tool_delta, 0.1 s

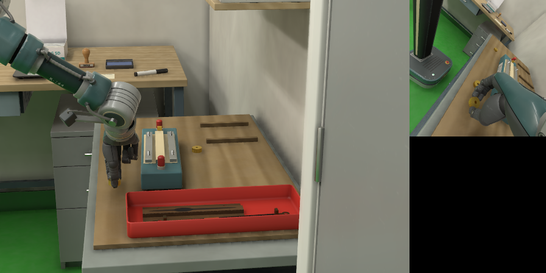R -195 567 1377, 0 100 0, -15 0 99, 19, tips 16 29 124, 23 63 125, 7 63 125, -10 41 58, -22 41 52. Base. Camera 623, 0 32 95, 100 0 0

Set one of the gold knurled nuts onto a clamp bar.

R485518487498500473485t501507498i500497499m500496498r500500500l500500500 B500500500
